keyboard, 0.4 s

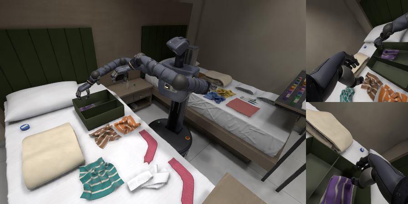R -533 694 1015, -13 99 -11, -75 -17 -64, 30, tips 15 24 125, 21 69 125, 4 70 125, -13 70 121, -27 72 110. L -207 456 910, -25 97 -5, 95 25 17, 38, tips 15 -20 125, 21 -74 125, 4 -74 125, -13 -74 122, -28 -76 109. Base. Camera 1437, 4 56 83, 100 -7 0

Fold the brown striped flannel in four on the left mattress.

R> d14 r26 w2 i2 l3 L> x1
